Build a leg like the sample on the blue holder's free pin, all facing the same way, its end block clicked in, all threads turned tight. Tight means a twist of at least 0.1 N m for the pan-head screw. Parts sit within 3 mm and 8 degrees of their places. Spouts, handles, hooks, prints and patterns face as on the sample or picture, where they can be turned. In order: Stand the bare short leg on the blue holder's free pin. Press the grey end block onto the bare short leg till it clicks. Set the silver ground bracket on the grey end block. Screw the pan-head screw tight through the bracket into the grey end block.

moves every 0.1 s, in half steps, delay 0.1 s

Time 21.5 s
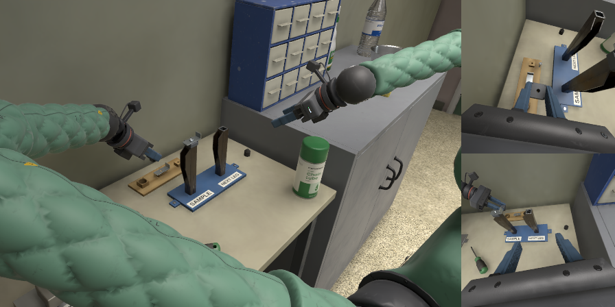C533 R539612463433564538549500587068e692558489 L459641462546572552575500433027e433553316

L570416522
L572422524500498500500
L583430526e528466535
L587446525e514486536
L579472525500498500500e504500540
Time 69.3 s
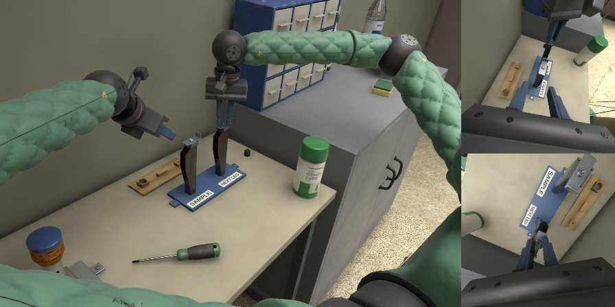C533 R503626476500600500403500477017e627576501 L468613436541569560583500444038e434557278

R502498500500388500500
R502498500500390500500
R504498499500400500500e485532507
R504496499500436500500
R504496497500478500500
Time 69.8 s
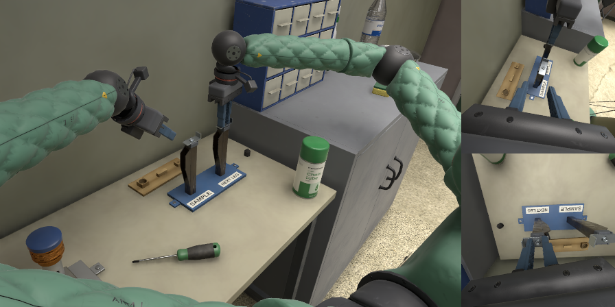C533 R503626477500600500458500409017e626583503 L468613436541569560583500444038e434557278

hold
R502498500500500500483
hold
hold
R504496499
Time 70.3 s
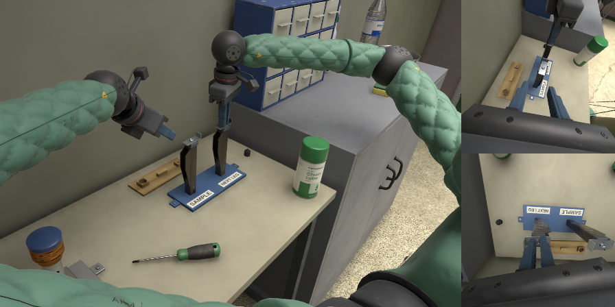C533 R503626476500600500460500409010e626583504 L468613436541569560583500444038e434557278

hold
hold
R504496499500548500500
R502496500500594500500e494480493
R502496500500608500500
R504496499502610500500
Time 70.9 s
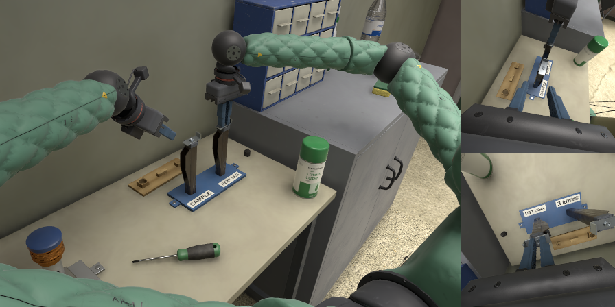C533 R503626476500600499418499443010e627579502 L468613436541569560583500444038e434557278

R504496499500612500500e492474489
R504496499500610500500
R504496499500612500500
R504498499500612498500e489472488
R504496499500610498500
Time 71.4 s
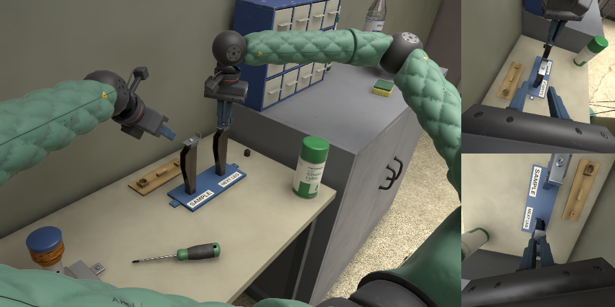C533 R503626477499600500410500543010e628570500 L468613436541569560583500444038e434557278

R504496497500610500500e489468484
R504496497500610500500
R504496499500612500500
R504496499498610500500e486468482
R504496499498610500500
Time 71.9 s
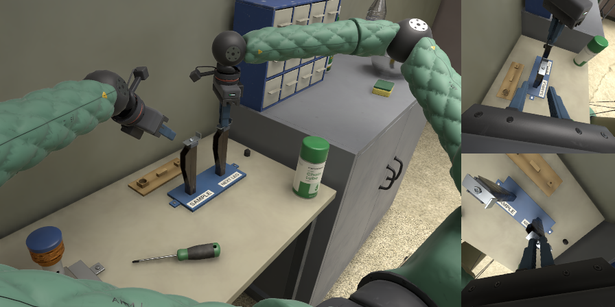C533 R503626477499600500492500600010e628560495 L468613436541569560583500444038e434557278

R504496497500610500500
R504496497500610500500e483466477
R502496500498612500500
R502496500498610500500e480464473
R504496499500608500500
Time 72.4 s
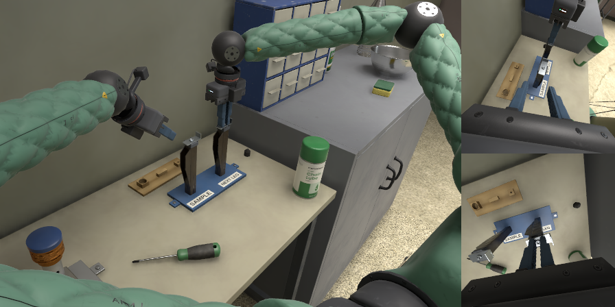C533 R503626477500600500582500557010e627548488 L468613436541569560583500444038e434557278

R504496499500608500500
R502496500500610500500e477462468
R502496500500610500500
R504496499500610500500
R504496499500608500500e473458457
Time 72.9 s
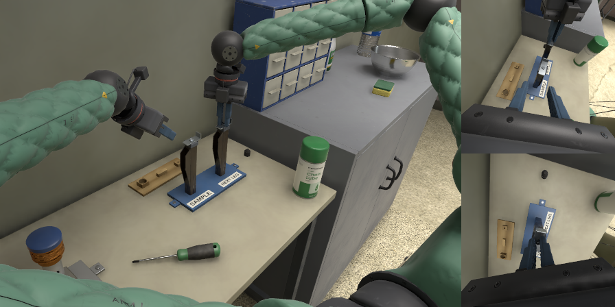C533 R503626476500600500590500457010e625535478 L468613436541569560583500444038e434557279

R504496499500608500500
R504496497500602500510
R504496499500564500507
R504496499500522500500
hold
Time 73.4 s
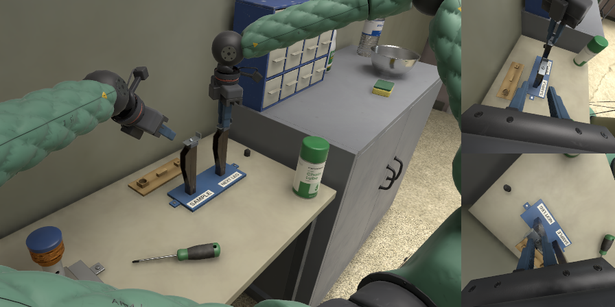C533 R503626476500600500541500409017e622525468 L468613436541569560583500444038e434557279

hold
hold
hold
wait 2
R502498500500454500500
R502498500500408500500
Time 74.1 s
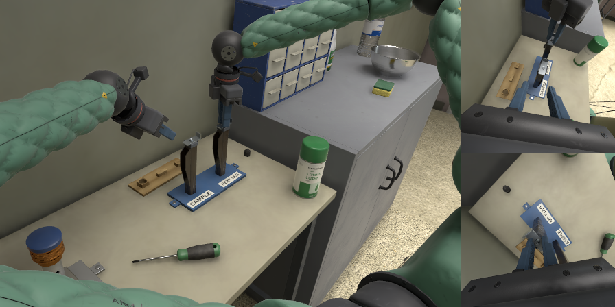C533 R503626476500600500545500411017e622527470 L468613436541569560583500444038e434557279

R504498501500390500500
R504498501500390500500e500558551
R502496500500392500500
R502496498500390500500
R502498498500390500500e496558540
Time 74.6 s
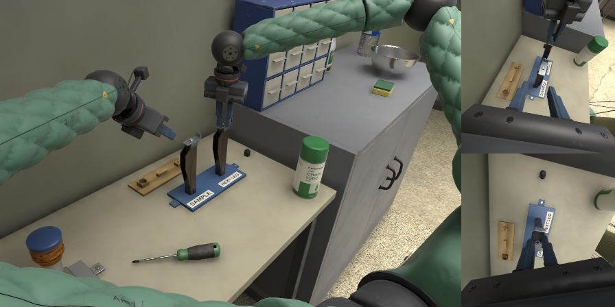C533 R503626477500600500600500493017e626542483 L468613436541569560583500444038e434557278

R504498499500390500500
R504498499500390500500
R504498499498392500500e492550530
R502498500498392500500
R502498500500390500500
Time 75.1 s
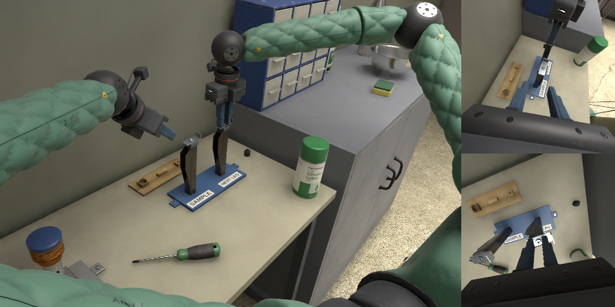C533 R503626477500600500556500583017e628554492 L468613436541569560583500444038e434557279

R504498499500390500500e489550525
R504496499500390500500
R502496500500390500500
R502498500498392500500e488546519
R502498500498390500500
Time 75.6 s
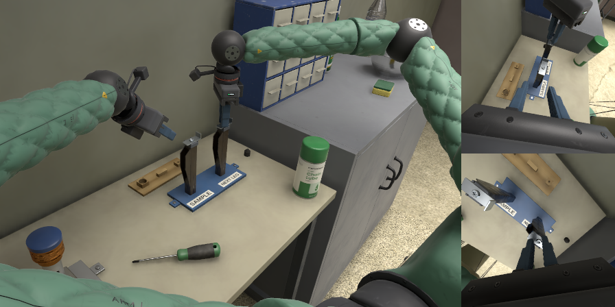C533 R503626477500600500456500590017e628565497 L468613436541569560583500444038e434557278

R504498497500390500500e489540515
R504498497500390502500
R504496499500392500500
R502498500500388500500e484540511
R502498500500390500500
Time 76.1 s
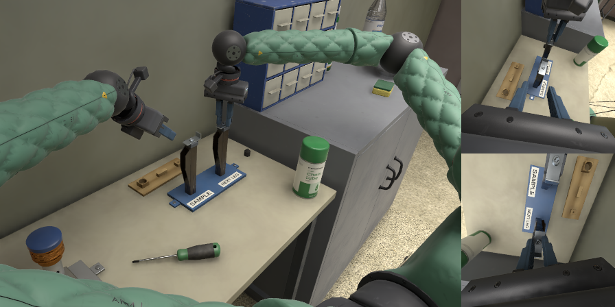C533 R503626477500600500400500508017e627575501 L468613436541569560583500444038e434557278

R504498499500390500500e486536509
R504496499500388500500
R502498500500390500500e487534509
R502498500500398500500
R504496499500438500500
